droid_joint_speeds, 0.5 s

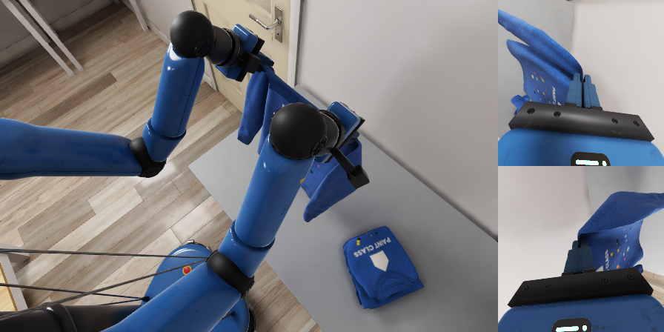R joints -12 34 114 -9 -106 -83, 656 -123 494, 67 0 -74, -74 0 -67, 3. L joints -11 33 115 -8 -106 -84, 655 134 495, 67 0 -74, 74 1 67, 7. Torso joints 830. Base. Camera 351 -263 985, 21 39 -90, 78 -62 -9

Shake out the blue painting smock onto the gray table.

[0.01, 0.01, -0.03, 0.01, 0.02, 0.00, 0.99, 0.00, 0.01, -0.04, 0.00, 0.02, 0.00, 0.94, 0.000, -0.001, 0.000, 0.000]
